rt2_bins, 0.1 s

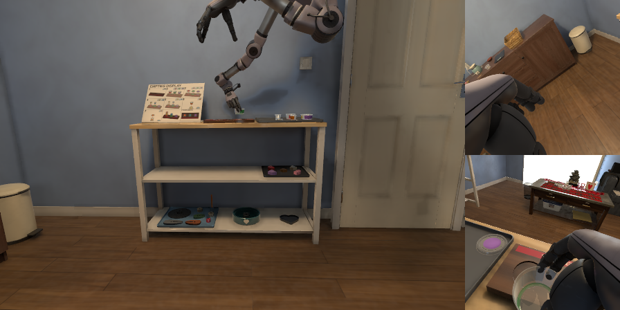R 271 -462 880, -43 1 -90, 4 100 -1, 57, tips 15 8 125, 23 80 126, 5 79 125, -11 41 61, -27 39 55. L 347 287 1141, 0 0 -100, -100 0 0, 96, tips 15 12 123, 26 -105 124, 5 -106 125, -16 -106 122, -40 -102 103. Base. Camera 278 1209 913, 3 -98 -20, -100 -2 -2

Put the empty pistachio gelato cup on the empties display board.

0 132 131 128 129 128 113 143 128 128 128 128 128 128 128 128 128 128 128 128 128 128 128 128 128 128 128 128 128 0 128 128 128 128 128 128 128 128 128 128 128 128 128 128 128 128 128 128
